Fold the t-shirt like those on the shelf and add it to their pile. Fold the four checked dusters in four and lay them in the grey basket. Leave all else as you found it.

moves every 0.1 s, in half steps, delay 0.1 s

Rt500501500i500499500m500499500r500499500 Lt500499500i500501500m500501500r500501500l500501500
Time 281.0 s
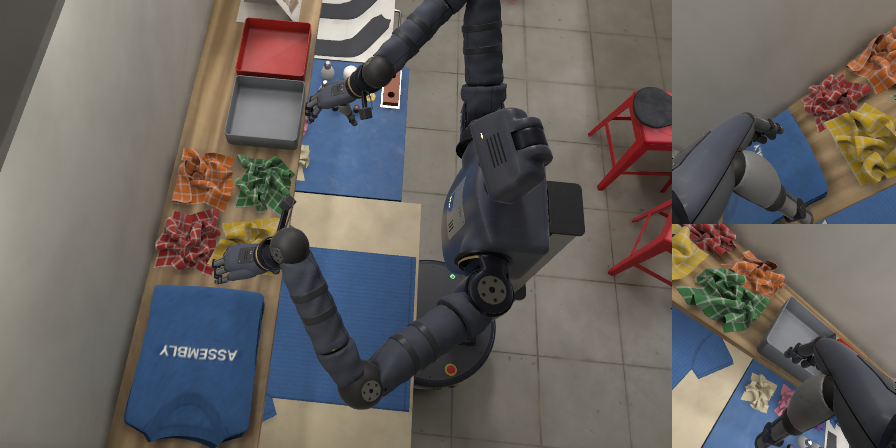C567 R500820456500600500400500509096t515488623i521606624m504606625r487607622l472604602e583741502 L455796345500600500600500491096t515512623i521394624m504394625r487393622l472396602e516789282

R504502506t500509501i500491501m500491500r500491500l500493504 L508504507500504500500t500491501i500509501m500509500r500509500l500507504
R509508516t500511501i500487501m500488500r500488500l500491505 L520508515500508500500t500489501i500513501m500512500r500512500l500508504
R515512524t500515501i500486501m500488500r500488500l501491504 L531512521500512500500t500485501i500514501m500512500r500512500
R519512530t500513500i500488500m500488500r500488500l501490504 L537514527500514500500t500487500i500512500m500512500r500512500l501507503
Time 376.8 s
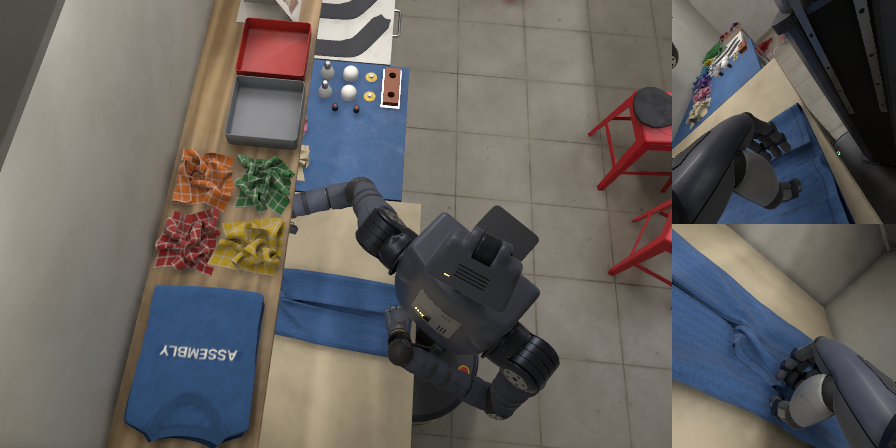C567 R444943389496598480481479404018t516532623i521563624m504568624r487564622l472566610e523885435 L555935346501600507490507401037t515479625i521427625m504427625r487426622l472424609e617908287

Rt501510497i500494499m500496499r500498500l500498500
Rt501508498i500494499r500497500l500497500
Rm500497500
R500502500t501506498i500493498m500497500r500497500l500497500
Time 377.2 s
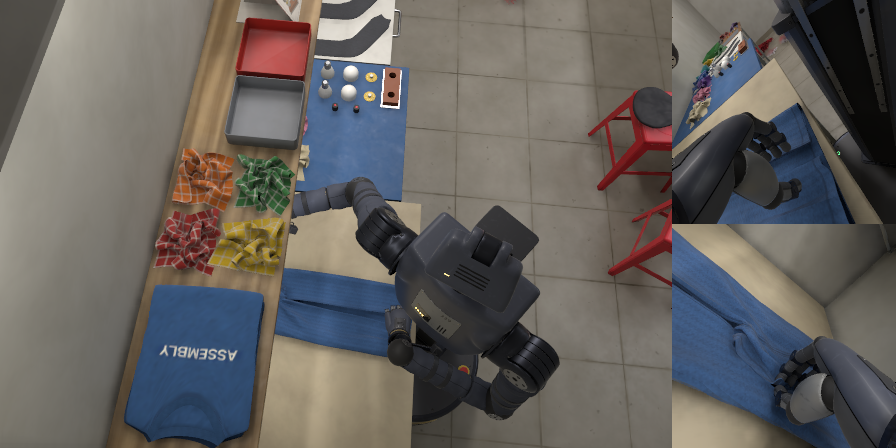C567 R444943389496598480481479404003t516543620i521559624m504563623r487562622l472564610e523885435 L555935346501600507490507401037t515479625i521427625m504427625r487426622l472424609e617908287

Rt501507497i500492498m500496500r500497500l500497500
R500502500t501508497
R500502500i500491498m500497500r500498500
Rt501509497i499491497m500497500r500498500l501498500
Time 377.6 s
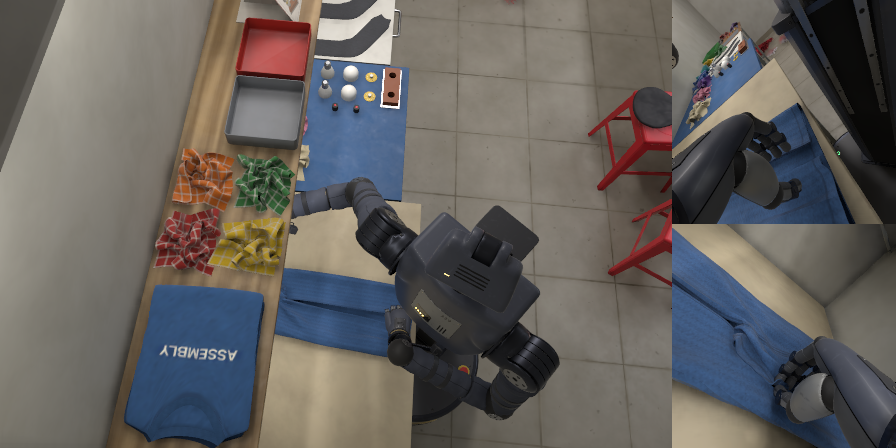C567 R444943389496598480481479404001t516543621i521558624m504560624r487558622l472560610e523885435 L555935346501600507490507401037t515479625i521427625m504427625r487426622l472424609e617908287

R500502500t501510497i499490497r500498500
Rm500496499r500497500l500497500
R500502500t501511496
Ri500488496m500496499r500498500
Rt501511495m500496499l500499500
Rr500499500
Rt502512495r500499500l500499500
Rm500496498
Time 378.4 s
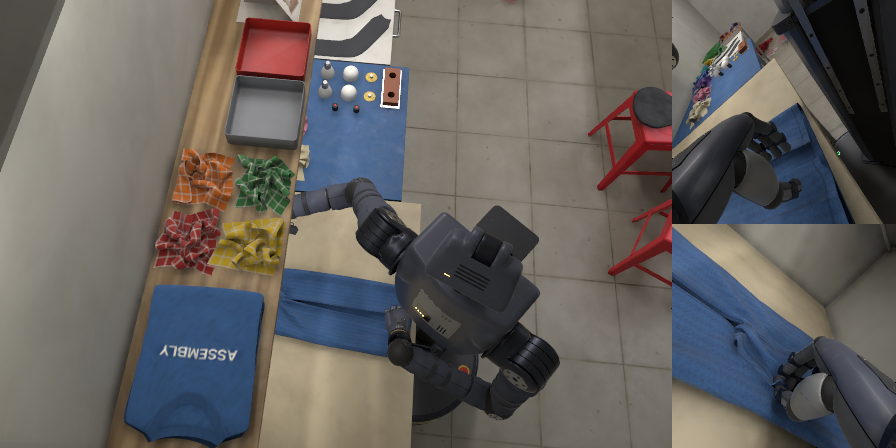C567 R444944389496598480481479404000t515543621i522557625m504558624r487554622l472556610e523886435 L555935346501600507490507401037t515479625i521427625m504427625r487426622l472424609e617908287

R501498498
R501488496
R499478496
R498470493
R499466491
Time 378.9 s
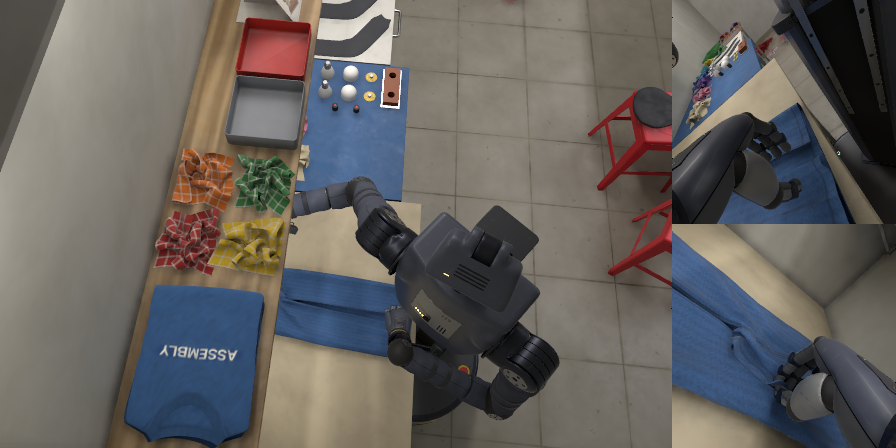C567 R444941388496598480481480404000t516543621i522557625m504558624r487553622l472555610e523885436 L555935346501600507490507401037t515479625i521427625m504427625r487426622l472424609e617908287

R499462491
R499462491
R499464489
R498468487
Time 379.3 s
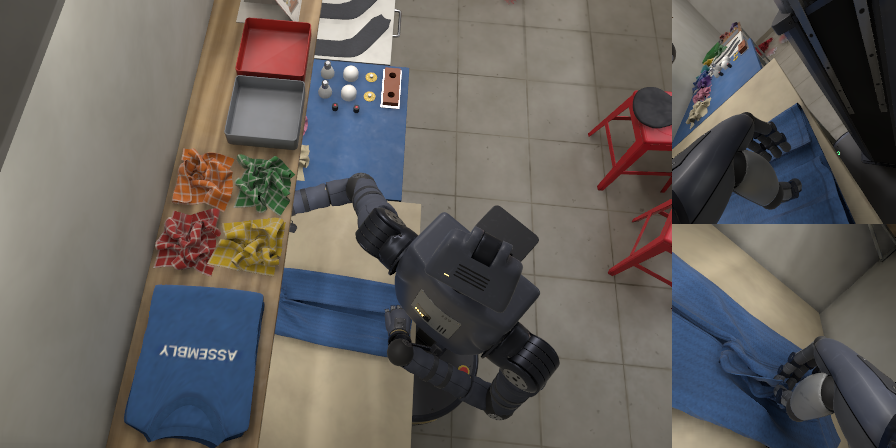C567 R444933386496598480481480404000t515543621i522557625m504558624r487553622l472555610e523883438 L555935346501600507490507401037t515479625i521427625m504427625r487426622l472424609e617908287

R498474487
R497480484
R497486478
R496490469
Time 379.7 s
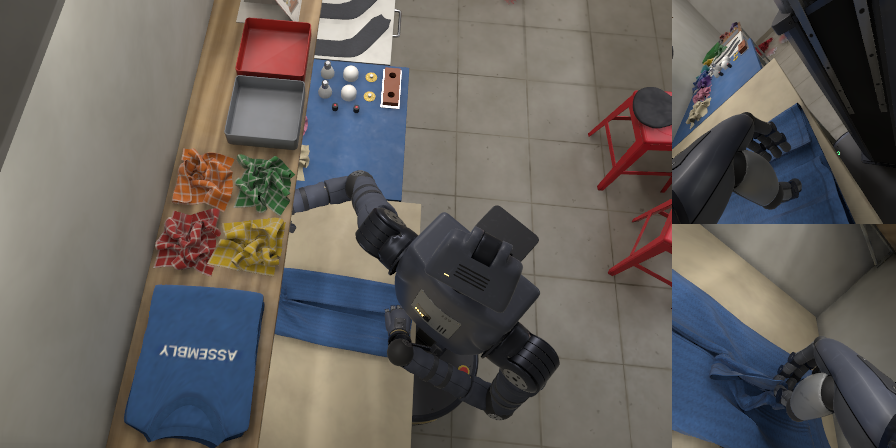C567 R443927383496598480481480404000t515543621i522557625m504558624r487553622l472555610e522882439 L555935346501600507490507401037t515479625i521427625m504427625r487426622l472424609e617908287

R495492458
R496490450
R494490443
R495492435
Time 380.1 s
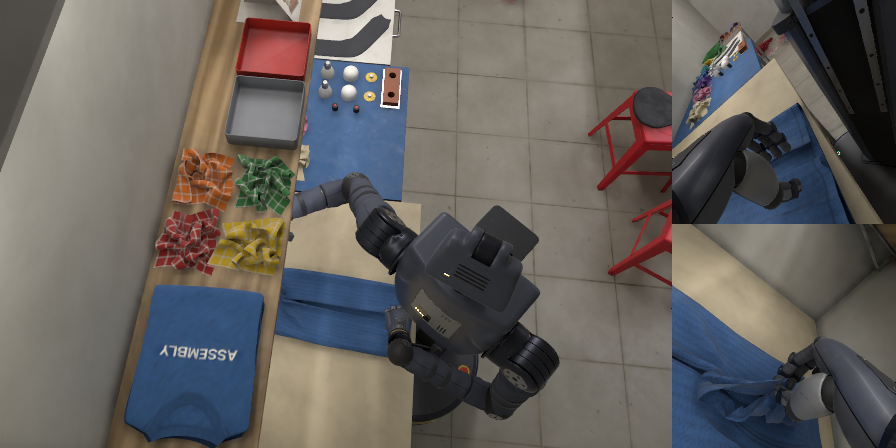C567 R442925374496598480481480404000t515543621i522557625m504558624r487553622l472555610e518883437 L555935346501600507490507401037t515479625i521427625m504427625r487426622l472424609e617908287

R493494428
R492494425e462506481
R492492425
R494494424
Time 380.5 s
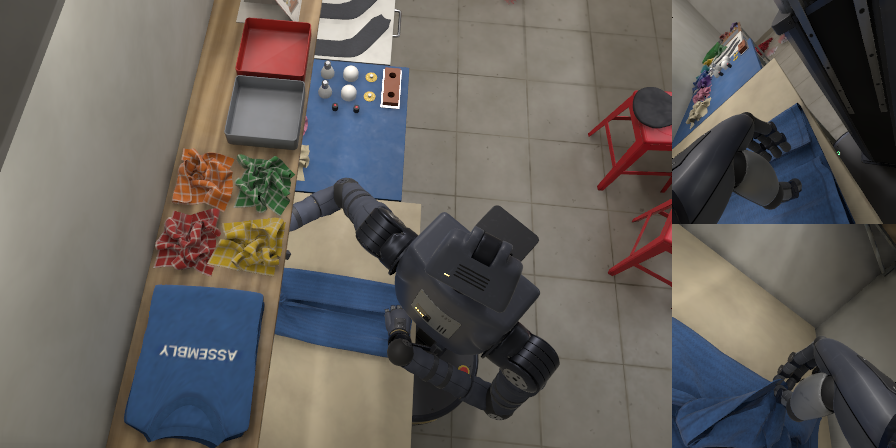C567 R441924359496598480481480404000t515543621i522557625m504558624r487553622l472555610e511884433 L555935346501600507490507401037t515479625i521427625m504427625r487426622l472424609e617908287

R494494424
R494494426
R492494432
R492496436
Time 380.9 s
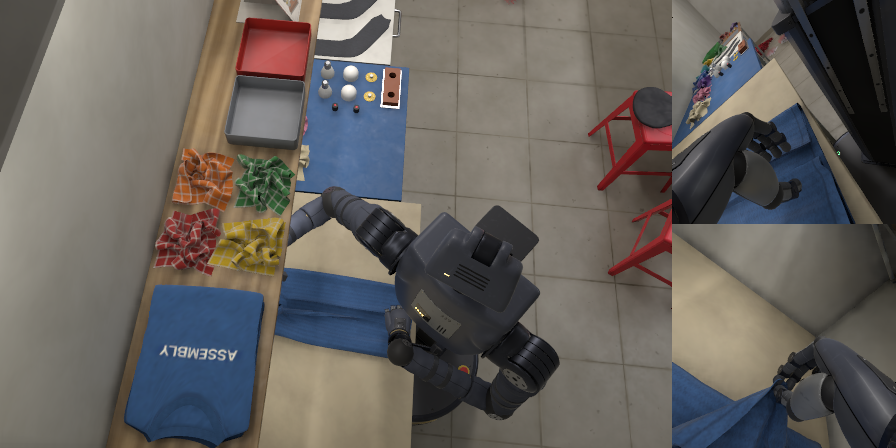C567 R439923342496598480481480404000t515543621i522557625m504558624r487553622l472555610e502887427 L555935346501600507490507401037t515479625i521427625m504427625r487426622l472424609e617908287

R494496443
R495496452
R498496461
R499498472
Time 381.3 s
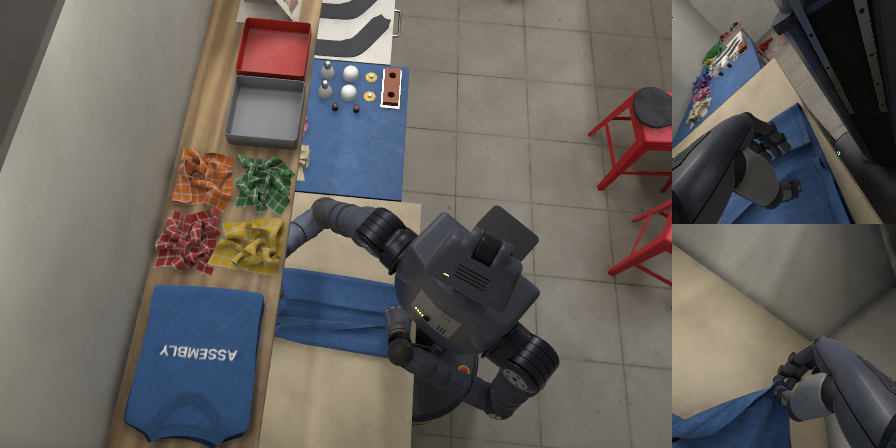C567 R437922330496598480481480404000t515543621i522557625m504558624r487553622l472555610e496889419 L555935346501600507490507401037t515479625i521427625m504427625r487426622l472424609e617908287

hold
hold
hold
hold
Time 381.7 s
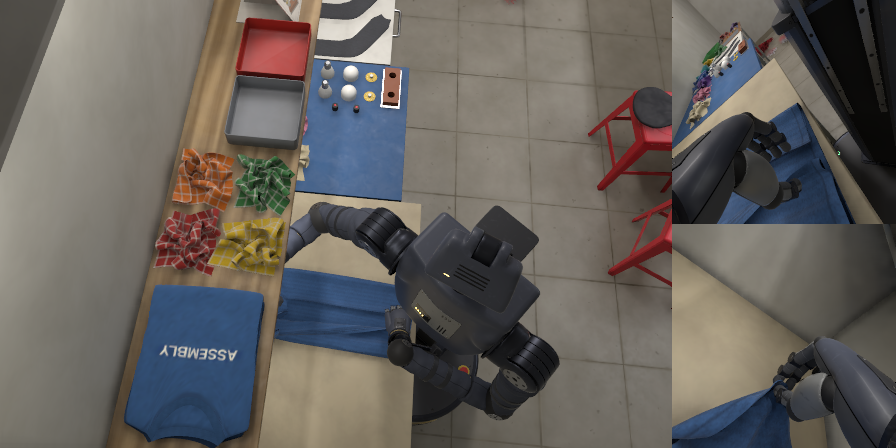C567 R437922326496598480481480404000t515543621i522557625m504558624r487553622l472555610e494890416 L555935346501600507490507401037t515479625i521427625m504427625r487426622l472424609e617908287

hold
hold
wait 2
L491502501497500501500t500498500r500502500l500502500
L482502504494500500500t500494499i500502500m500501500
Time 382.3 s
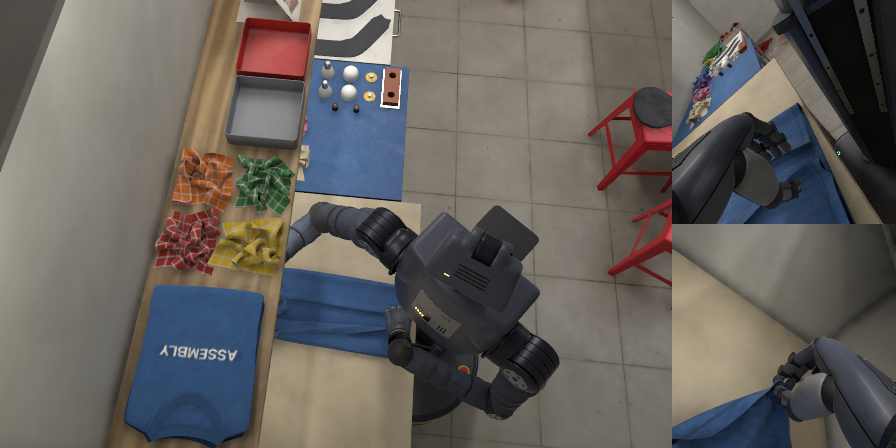C567 R437922326496598480481479404000t515543621i522557625m504558624r487553622l472555610e494890416 L555935346500600507490507401037t515479625i521427625m504427625r487426622l472425609e617908287

L475504506491500501500t500499500m500502500
L473504505489500501500t500496499m500501500
L473504505489500501500t500502500m500501500
L473506505491500501500
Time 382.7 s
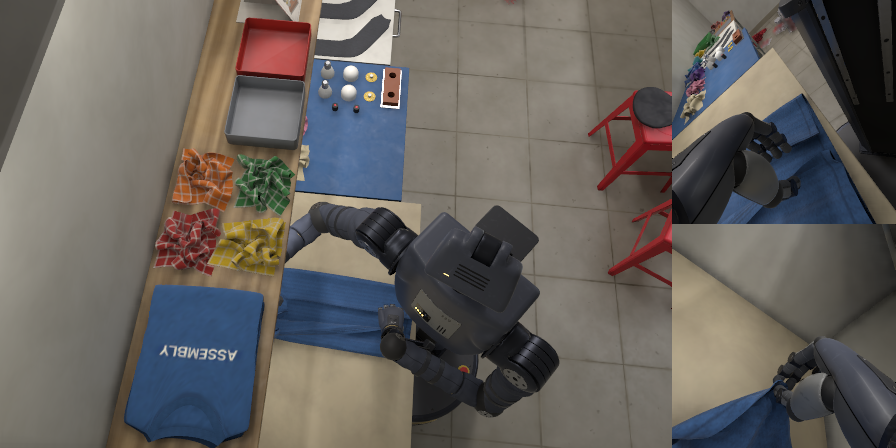C567 R437922326496598480481479404000t515543621i522557625m504558624r487553622l472555610e494890416 L549936347500600500490500401031t515475624i521429625m504429625r487428622l472426609e611908289

L478506503493500502500
L484506503496500501500
L493510502
L497514501
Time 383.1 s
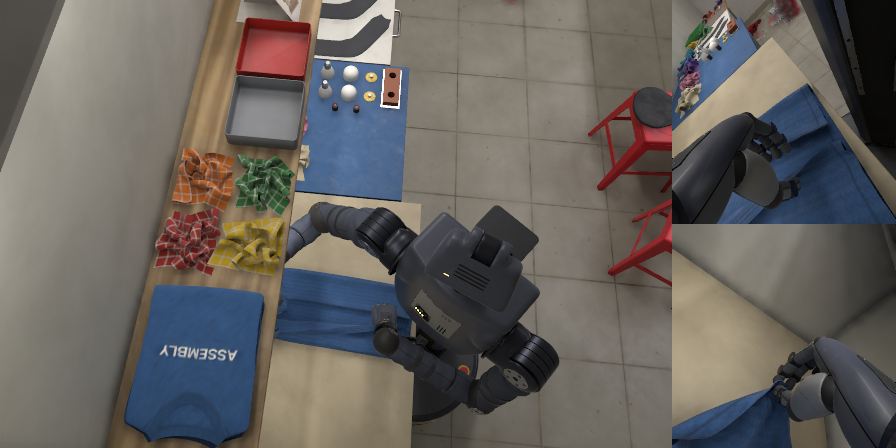C567 R437922326496598480481479404000t515543621i522557625m504558624r487553622l472555610e494890416 L545937347500600495490495401033t515477624i521429625m504429625r487428622l472426609e605908290

L500516500
L498516499
L499518497
L501516498
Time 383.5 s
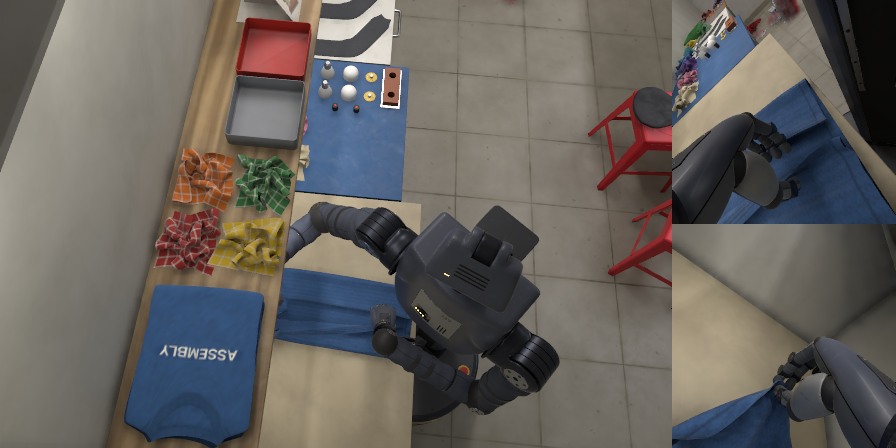C567 R437922326496598480481479404000t515543621i522557625m504558624r487553622l472555610e494890416 L544941347500600495490495401033t515477624i521429625m504429625r487428622l472426609e606908290

L500514500
L500510500
L500506500
hold
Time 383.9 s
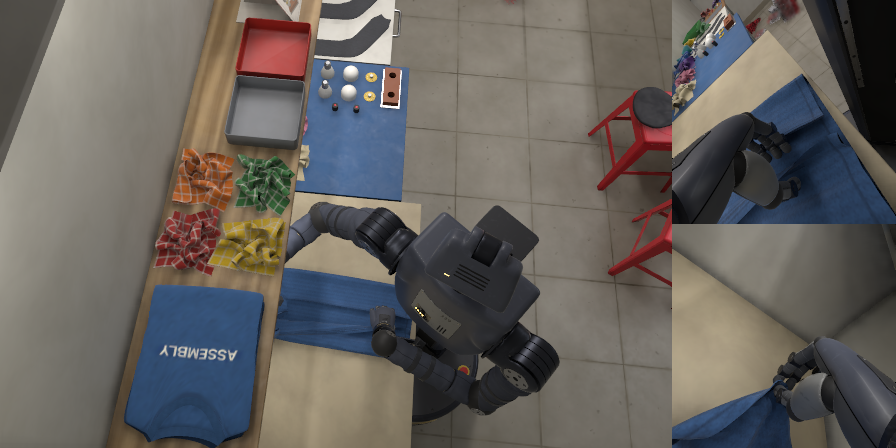C567 R437922326496598480481479404000t515543621i522557625m504558624r487553622l472555610e494890416 L544944347500600495490495401033t515477624i521429625m504429625r487428622l472426609e606908290

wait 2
Lt500498500i500501500r500506500l500506500
Lt501491498i500504499m500502499
Lt500497500i500502500m500501500
Lt501490498i500505499m500503499r500503500l500502500
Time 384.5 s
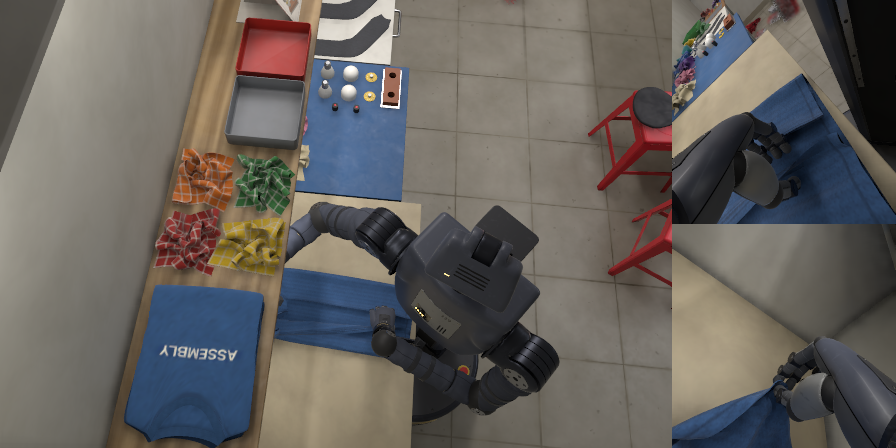C567 R437922326496598480481479404000t515543621i522557625m504558624r487553622l472555610e494890416 L544944347500600495490495401030t515475624i521431625m504429625r487432622l472431609e606908290

Lt500504501i500498501m500499501r500501500
Lt500497500i500502500m500501500r500501500l500501500
Lt499504502i500500501m500502501r500498500l500498500
Lt500496500i500503500m500501500r500501500l500501500
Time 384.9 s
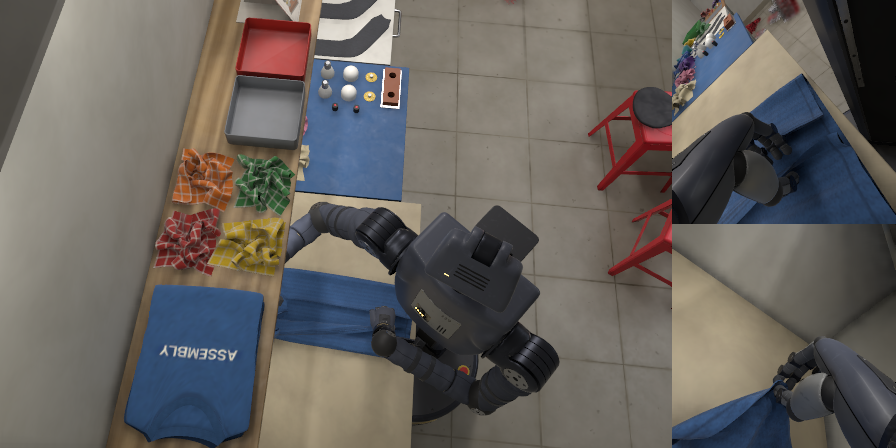C567 R437922326496598480481479404000t515543621i522557625m504558624r487553622l472555610e494890416 L544944347500600495490495401026t516472624i521432625m504430625r487435622l472433609e606908290

Lt500501500m500502500r500499500l501500500
Lt500496499i500503499r500504500l500505500
Lt500492498i500505499m500503499r500504500
Lt500501500i499500500m500502500r500503500l500502500
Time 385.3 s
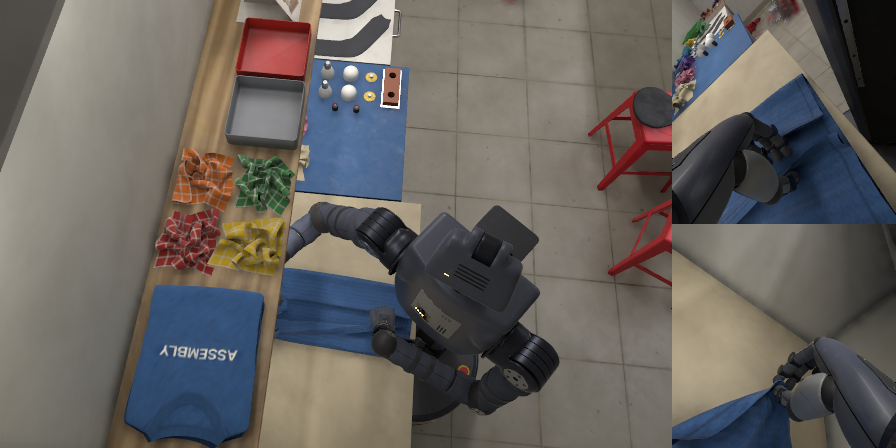C567 R437922326496598480481479404000t515543621i522557625m504558624r487553622l472555610e494890416 L544944347500600495490495401020t515469624i521436625m504433625r487436622l472435609e606908290

Lt500496499i500503500r500502500l500501500
Lt500504502i500499501m500502501r500499500l500498500
Lt500497500i500502500m500501500r500501500l500502500
Lt501490497i500506498m500503499r500502500l500503500
Lt499500500i500501500m500501500r500503500
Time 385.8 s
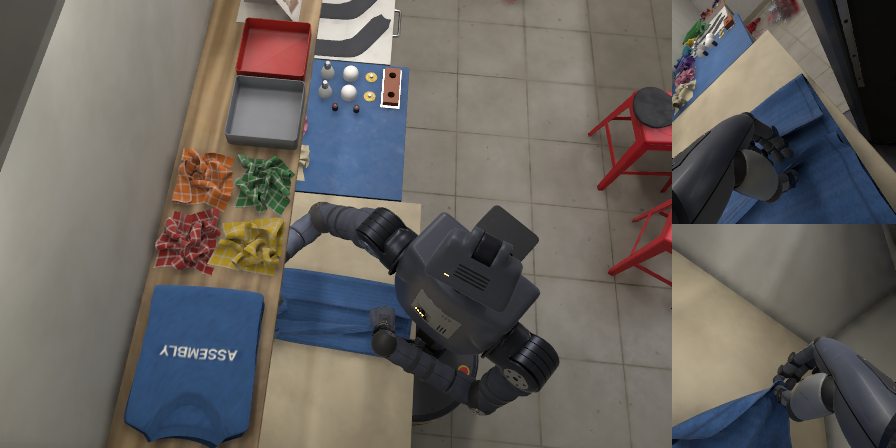C567 R437922326496598480481479404000t515543621i522557625m504558624r487553622l472555610e494890416 L544944347500600495490495401016t515468624i521437625m504435625r487438622l472435609e606908290

Lt500497499i500502499m500502499r500503500l500503500
Lt499506502i500498501m500502500r500499500l500498500
Lt500499500i500501500m500501500r500502500l500501500
Lt501493498i500503499m500501500
Lt500498501i500503501m500504501r500505500l500506500
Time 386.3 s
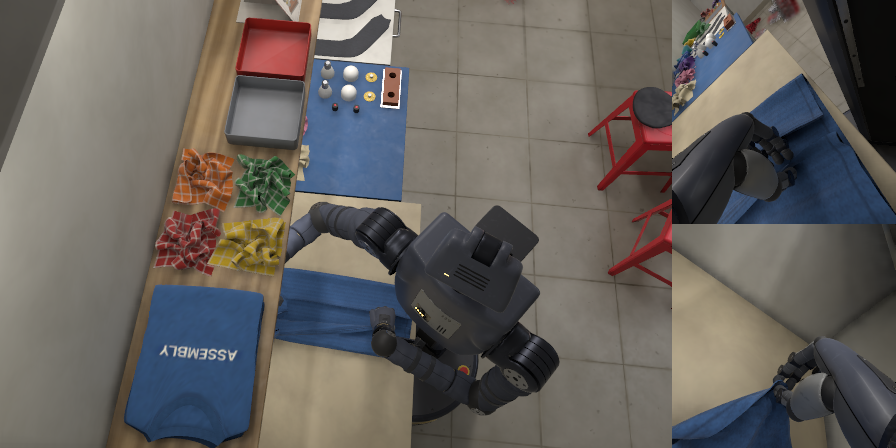C567 R437922326496598480481479404000t515543621i522557625m504558624r487553622l472555610e494890416 L544944347500600495490495401011t515465623i521440625m504438625r487440622l472438609e606908290

Li500502501r500505500l500506500
Lt499502502i500502501m500504500r500505500l500506500
Lt500498501i500505500m500505500r500505500l500506500
Lt500496500i500505500m500505500r500505500l500506500
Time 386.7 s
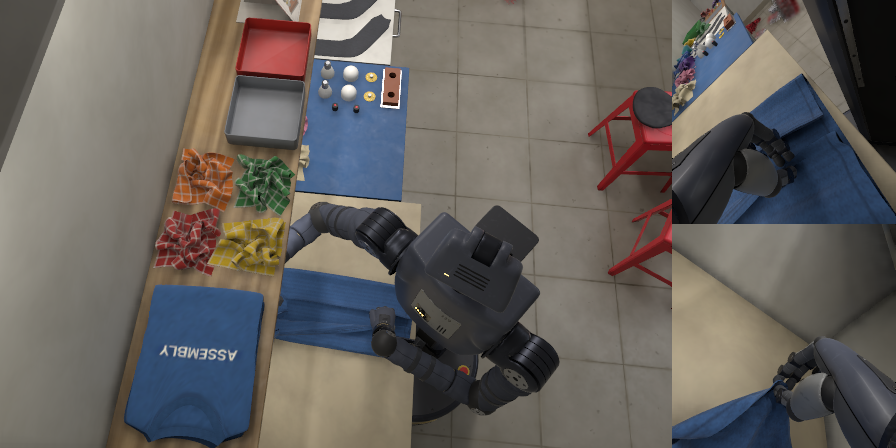C567 R437922326496598480481479404000t515543621i522557625m504558624r487553622l472555610e494890416 L544944347500600495490495401006t515463624i521443625m504442625r487446622l472445609e606908290

Lt500495500i500505500m500505500r500505500
Lt500494500i500506499m500506500r500504500
Lt500493500i500507499m500506500
Lt500492499m500506500
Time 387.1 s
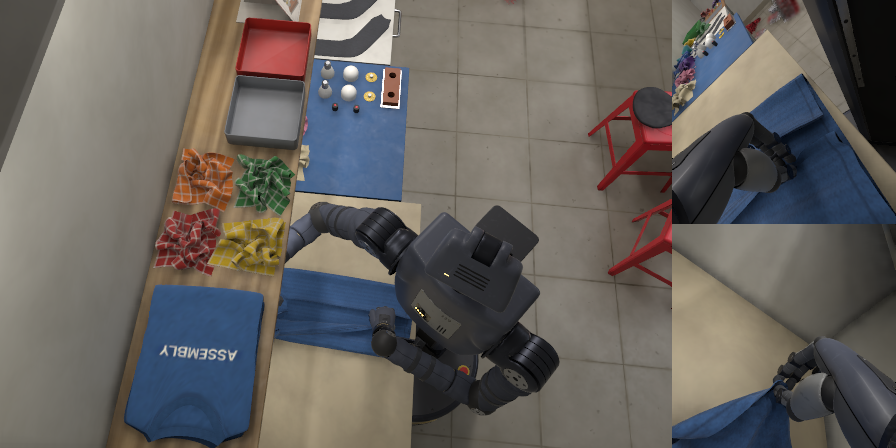C567 R437922326496598480481479404000t515543621i522557625m504558624r487553622l472555610e494890416 L544944347500600495490495401000t515461625i521446626m504447626r487452622l472450609e606908290

Lt500490497i499507498m500503499
Lt501479493i498512496m501507497
Lt503470489i498516493m501509495
Lt503470488i498517493
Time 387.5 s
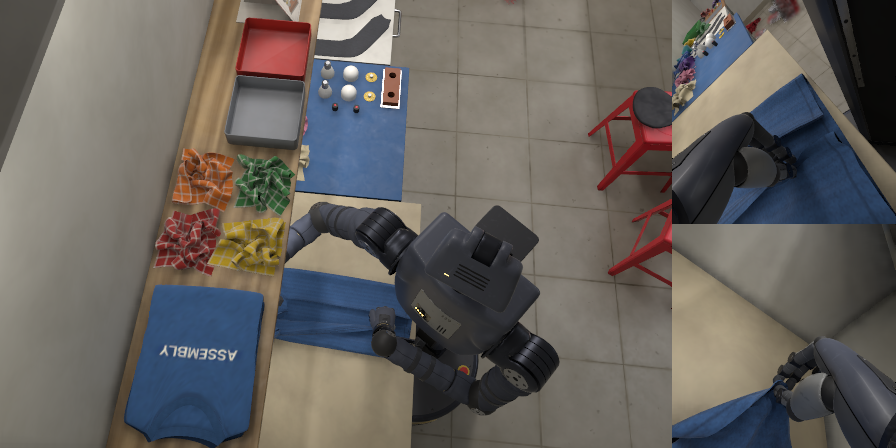C567 R437922326496598480481479404000t515543621i522557625m504558624r487553622l472555610e494890416 L544944347500600495490495401000t515461626i521448626m504450627r487453622l472451609e606908290

hold
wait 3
Lt503471489
hold
hold
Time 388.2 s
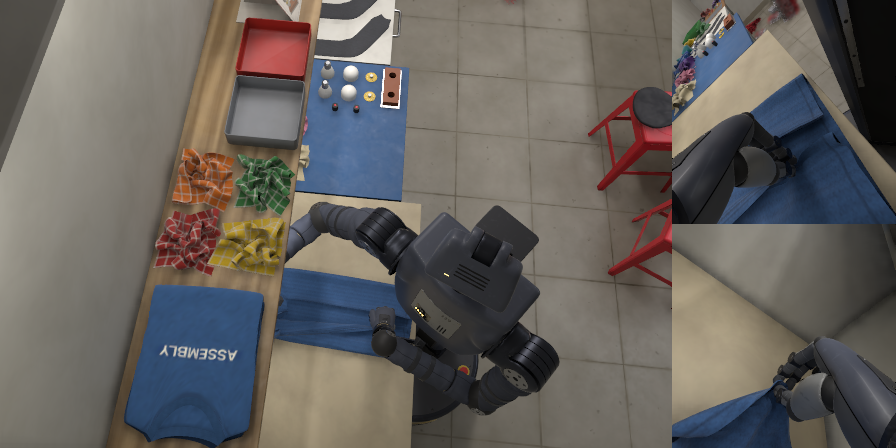C567 R437922326496598480481479404000t515543621i522557625m504558624r487553622l472555610e494890416 L544944347500600495490495401000t514459626i522449626m504450627r487453622l472451609e606908290

hold
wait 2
L501494496
L500488494502500501500
L501482492504500499500
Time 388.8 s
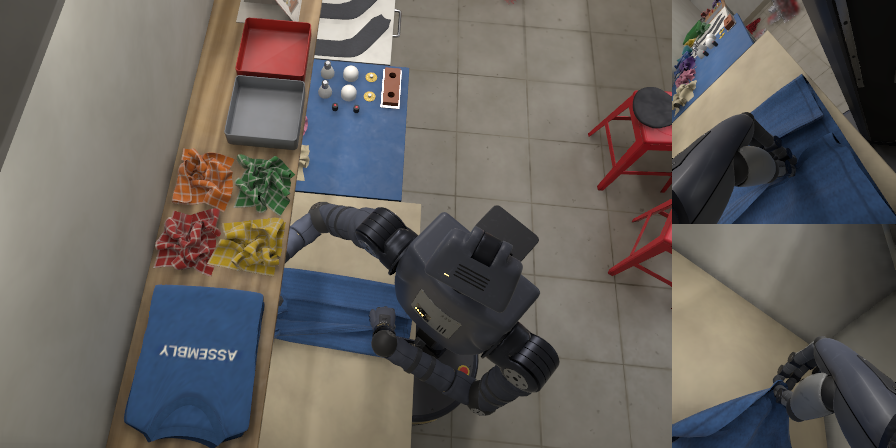C567 R437922326496598480481479404000t515543621i522557625m504558624r487553622l472555610e494890416 L544943347499600496490495401000t514459626i522449626m504450627r487453622l472451609e606908290

L501480492504500499500
L501480492504500499500
L501482492
L502484494503500499500
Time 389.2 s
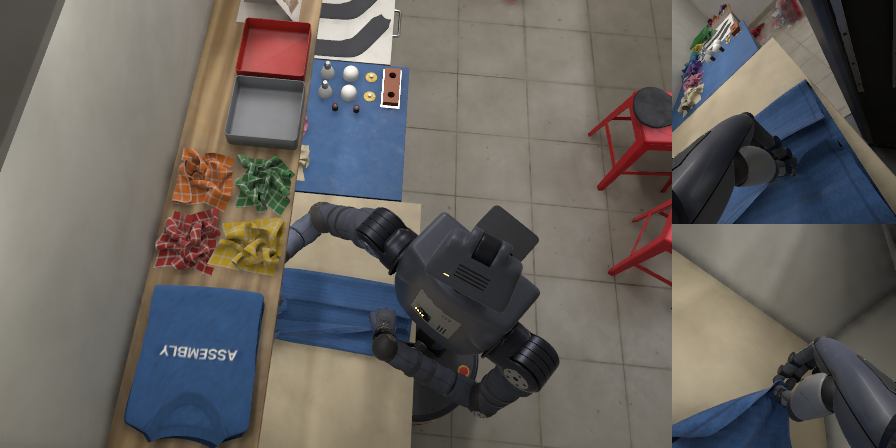C567 R437922326496598480481479404000t515543621i522557625m504558624r487553622l472555610e494890416 L544939345500600499490499401000t514459626i522449626m504450627r487453622l472451609e606908288

L501488496
L501494498502500501500
hold
L500500500
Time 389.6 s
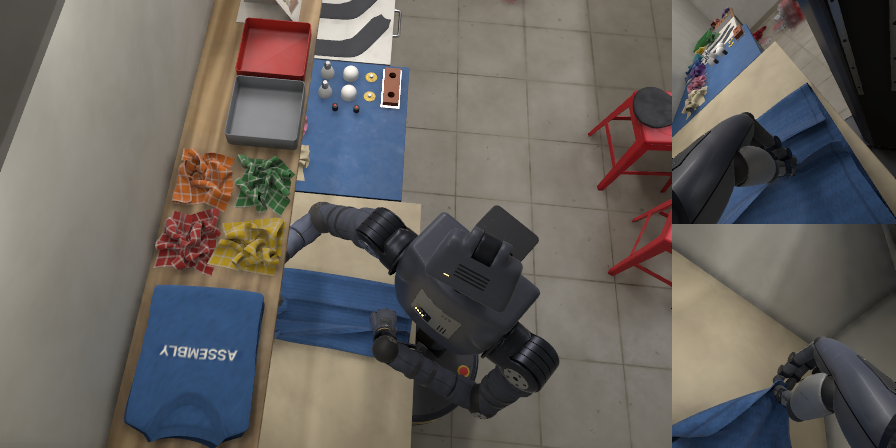C567 R437922326496598480481479404000t515543621i522557625m504558624r487553622l472555610e494890416 L544937344500600500490500401000t514459626i522449626m504450627r487453622l472451609e606908287

Le502502507
hold
hold
hold
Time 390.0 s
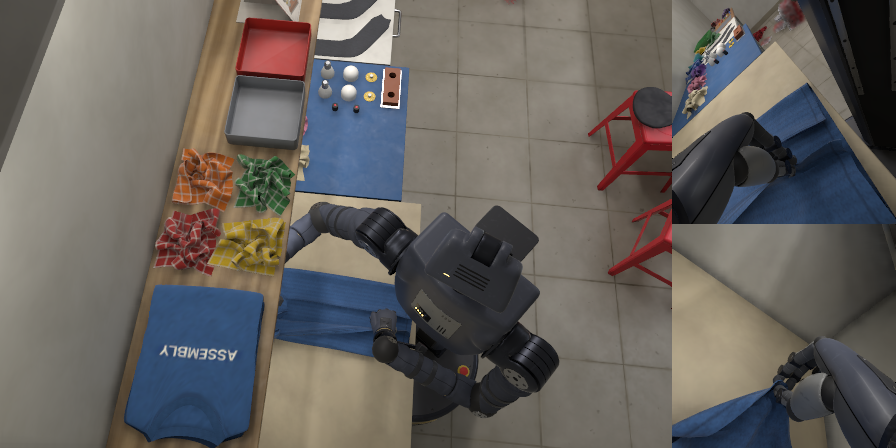C567 R437922326496598480481479404000t515543621i522557625m504558624r487553622l472555610e494890416 L544937344500600500490500401000t514459626i522449626m504450627r487453622l472451609e607908288

hold
R499498489 L501492492
R498498476 L499486483e494494475
R496500469 L500484477500498500500e490492461
R495500465 L500480475e491492463
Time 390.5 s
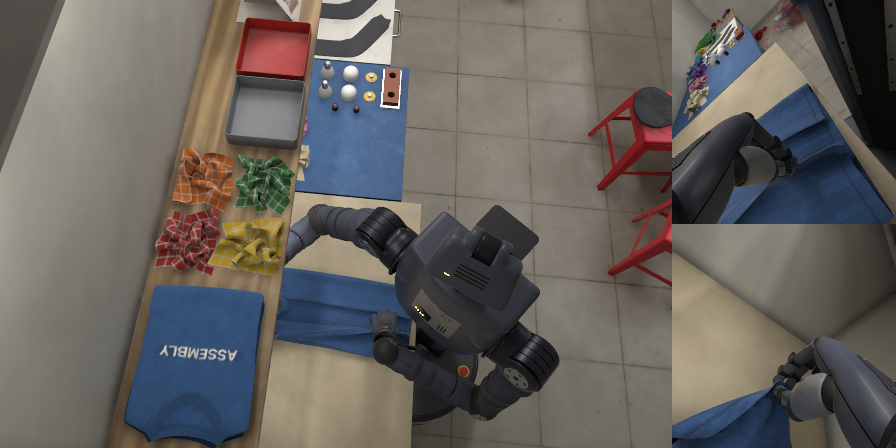C567 R437921323496598480481479404000t515543621i522557625m504558624r487553622l472555610e493890415 L544935342500600500490500401000t514459626i522449626m504450627r487453622l472451609e606908286

R496498461 L501478473e490490461
R496496461 L500476470e490486456
R495496458 L500476470500498500500e492488461
R494496456 L500478468e493486459
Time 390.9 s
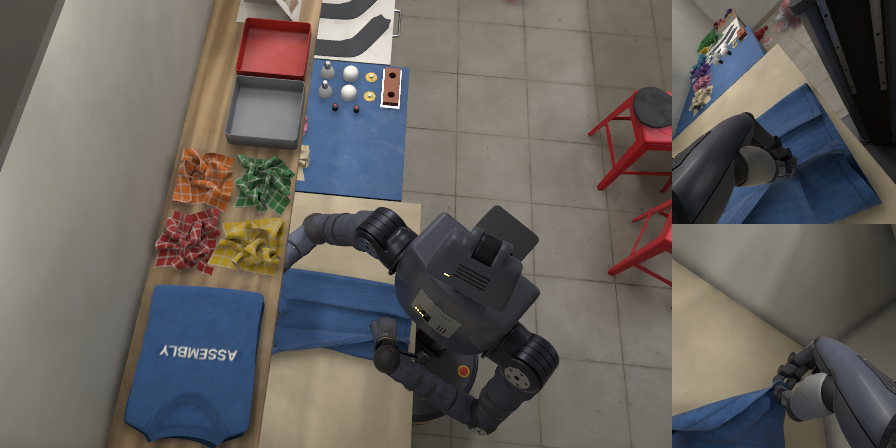C567 R436921314496598480481480404000t515543621i522557625m504558624r487553622l472555610e490891408 L544930336499600500491500400000t514459626i522449626m504450627r487453622l472451609e604905277

R496498456 L499480466501498498500e491482452
R495498458 L498482468e494484462
R496498461 L498488468500498500500
R495498465 L498494468
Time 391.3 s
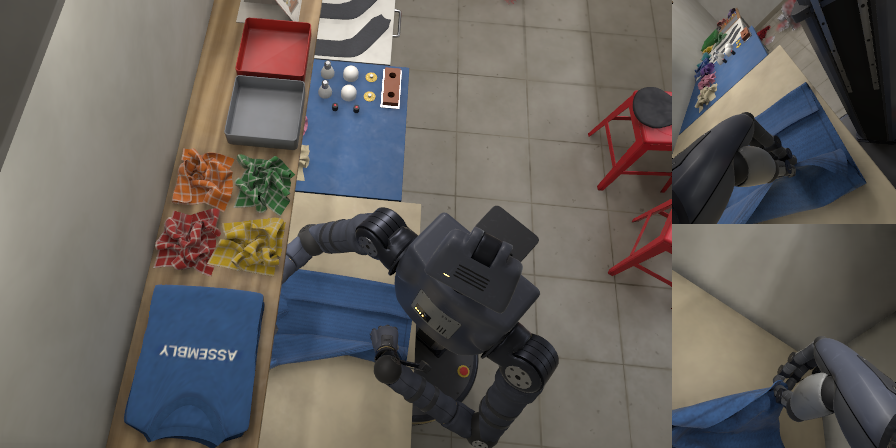C567 R434921305496598480481480404000t515543621i522557625m504558624r487553622l472555610e487893400 L544925329500600501492501400000t514459626i522449626m504450627r487453622l472451609e603902268

R496500467 L498498468500498500500
R496500467497500501500 L496502467
R496502467 L496504463503498499500
R497502465 L496506461
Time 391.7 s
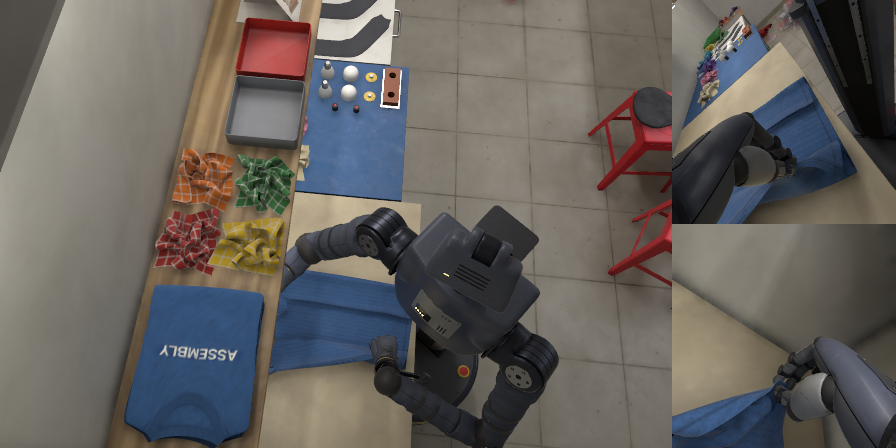C567 R433921297496598479481479404000t515543621i522557625m504558624r487553622l472555610e485893393 L543925321500600501494501400000t514459626i522449626m504450627r487453622l472451609e604900264

R496504467498500499500 L496510461502496501500
R496504467496500501500 L496510461504496501500
R498504468 L497510459504498499500
R498504470497500501500 L496512461504498499500
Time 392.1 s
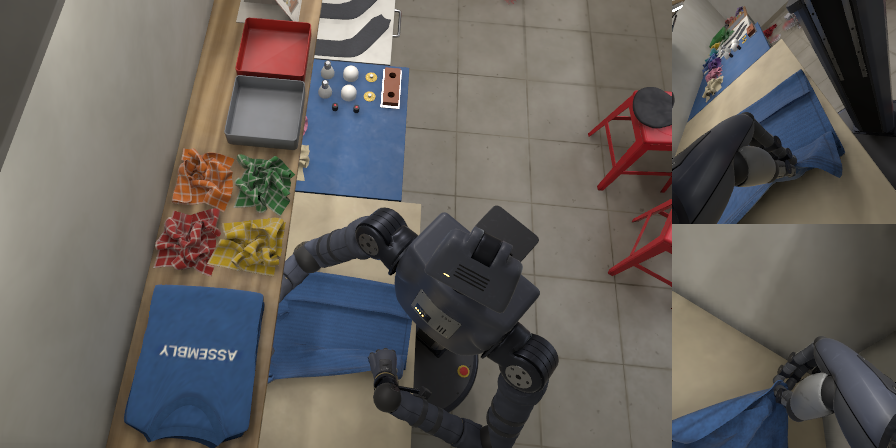C567 R433922290496597477482477404000t515543621i522557625m504558624r487553622l472555610e484894386 L542927313500600504496504400000t514459626i522449626m504450627r487453622l472451609e608898260

R497504472 L496512463504498499500
R496504473497500501500 L497510465504498499500
R497504478497500501500 L498510468504498501500
R498504480497500501500 L499510472502498501500
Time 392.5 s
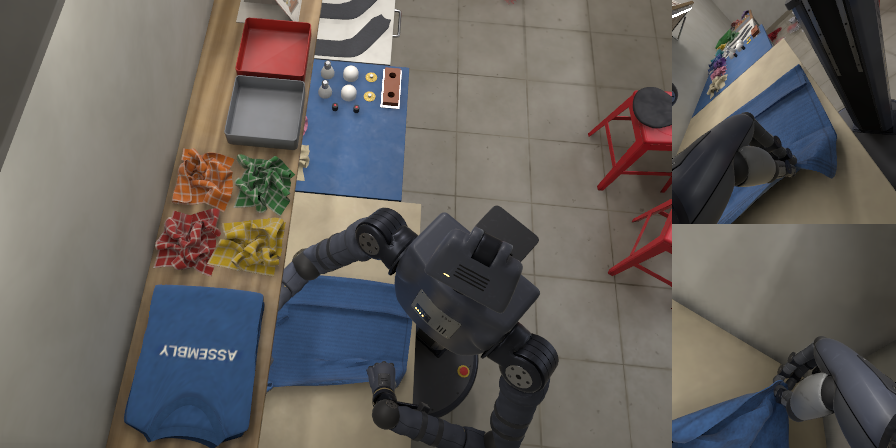C567 R432923284495597476482476405000t515543621i522557625m504558624r487553622l472555610e484894381 L541930304500600507498507400000t514459626i522449626m504450627r487453622l472451609e611897256

R499504483 L499506478502498501500
R498502487498500499500 L498504482
R498500493 L499504491
hold
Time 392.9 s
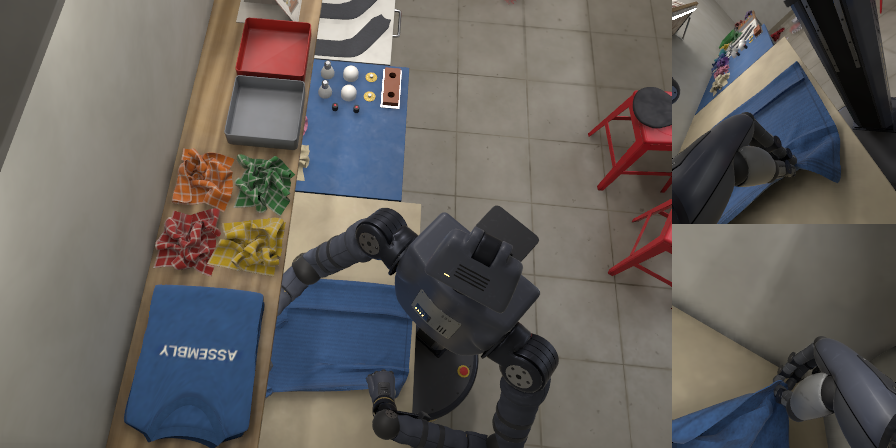C567 R431924280495597475482474405000t515543621i522557625m504558624r487553622l472555610e484894378 L541931300500600508499508400000t514459626i522449626m504450627r487453622l472451609e612896255

hold
hold
hold
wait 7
R502498513 L501498504
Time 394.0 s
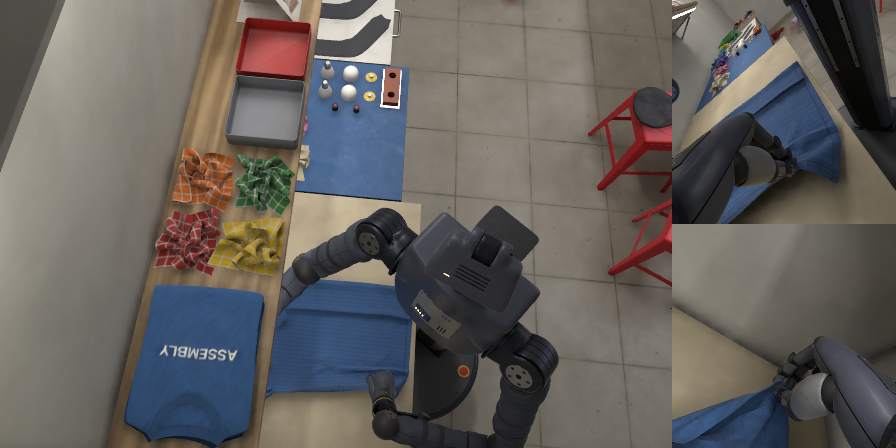C567 R431924280495597475482474405000t515543621i522557625m504558624r487553622l472555610e484894377 L541931300500600508499508400000t514459626i522449626m504450627r487453622l472451609e612896255

R504498527502500501500 L501496509
R502498537 L502496511498502499500
R503498541503500499500 L502494513496502499500
R504496544503500499500 L500494513496502501500
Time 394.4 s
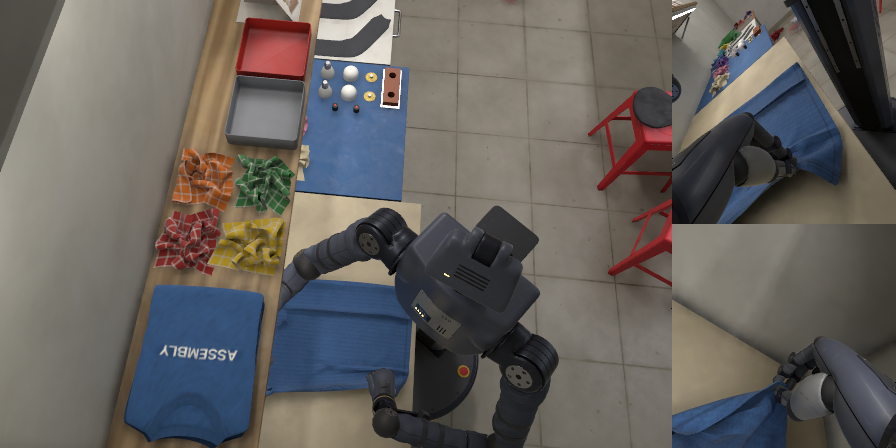C567 R432923285495597475482475405000t515544621i522557625m504558624r487553622l472555610e484894382 L541931301500600508498508400000t514459626i522449626m504450627r487453622l472451609e612896255

R505498548504500499500 L502494513496502501500
R506498551e510500539 L503494516496502501500
R505496554503500499500 L502494518496502501500
R504496556504500499500 L501494517494502500500
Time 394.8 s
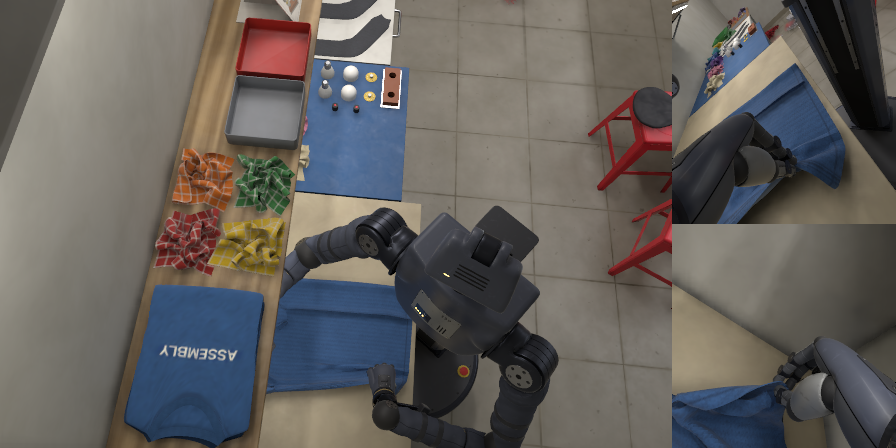C567 R433923296496597478482477404000t515544621i522557625m504558624r487553622l472555610e486894391 L541929304500600504496504400000t514459626i522449626m504450627r487453622l472451609e610896256

R506496557 L501494517
R507498555503500499500 L502494518496502501500
R507498555504500499500 L504494518494502500500
R505498554504500499500 L502496518494502500500
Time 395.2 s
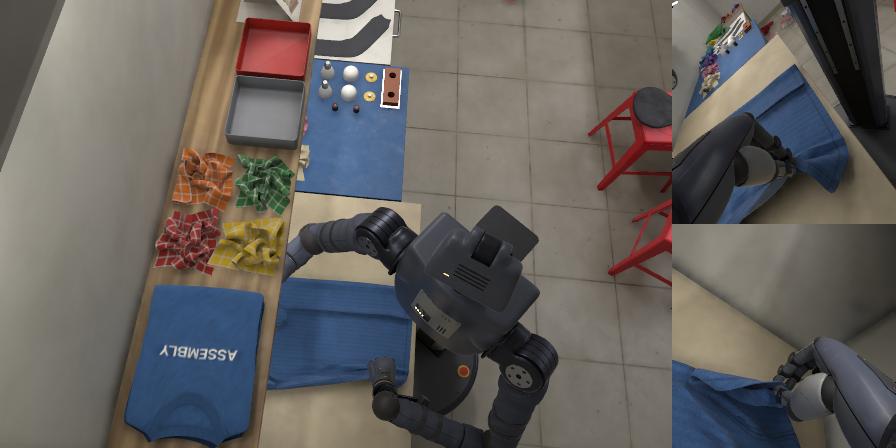C567 R434922308496598480481479404000t515543621i522557625m504558624r487553622l472555610e488892401 L542928308500600501495501400000t514459626i522449626m504450627r487453622l472451609e608897257

R505498553 L501496517496502501500
R504498550503500499500 L501498517496502501500
R504500550 L503498516496500501500
R505502548503500499500 L503500516496500501500
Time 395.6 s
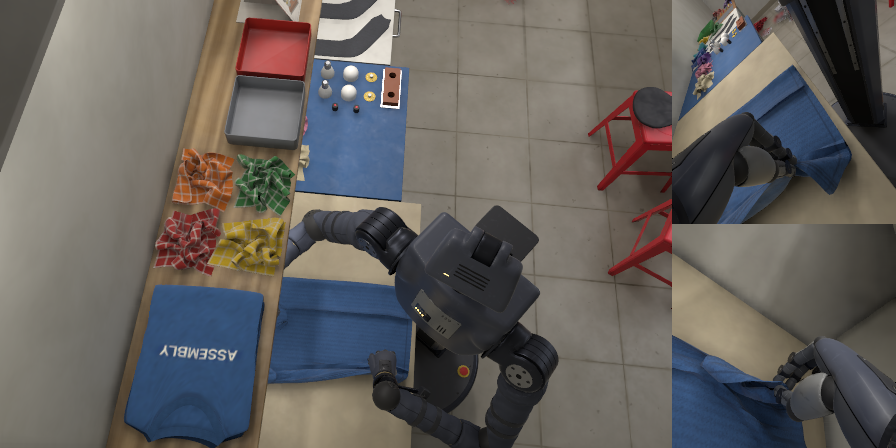C567 R435922320496598482481482403000t515543621i522557625m504558624r487553622l472555610e490890411 L542928312499600496494496400000t514459626i522449626m504450627r487453622l472451609e606897258

R503504546 L502502518496502501500
R505508546 L502506520496502501500
R505512548503502499500e524496529 L502510520494502500500
R505516548 L502512520494502500500
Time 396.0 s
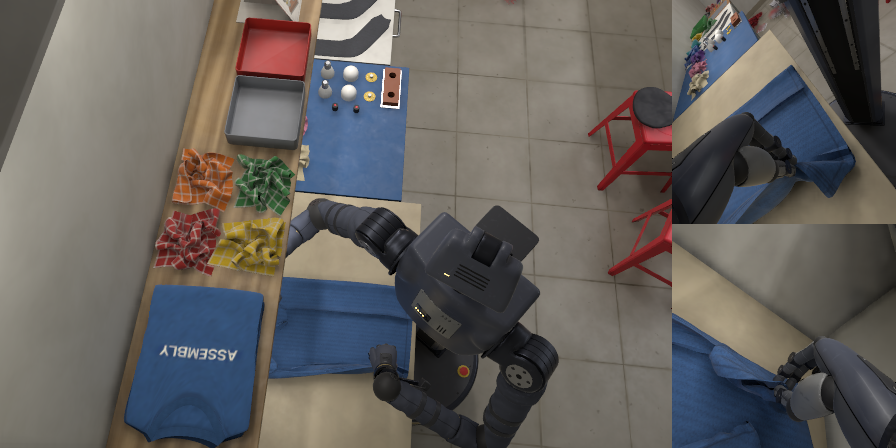C567 R437923330497598483481483403000t515543621i522557625m504558624r487553622l472555610e494887419 L542928316499600493493493401000t514459626i522449626m504450627r487453622l472451609e604898260

R505518548502502501500 L504514520496500501500
R505520548502502501500 L504516520496500501500
R507522547503504499500 L503516522496502501500
R507524547 L501516522496502501500
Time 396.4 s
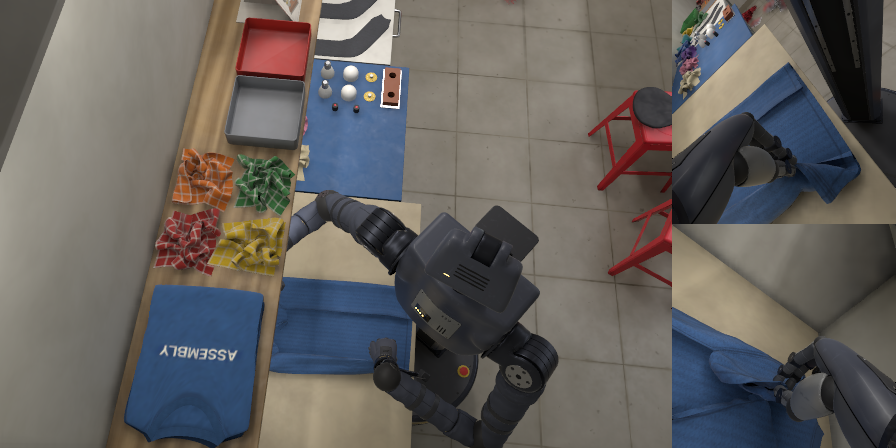C567 R438926341496599485479484403000t515543621i522557625m504558624r487553622l472555610e500886425 L543931320499599488492488401000t514459626i522449626m504450627r487453622l472451609e603900263

R505524546502504501500 L502518520494500500500
R504524544 L502518518494500500500
R505524542501504498500 L502518518496502501500
R504522537501504498500 L502518518496502501500
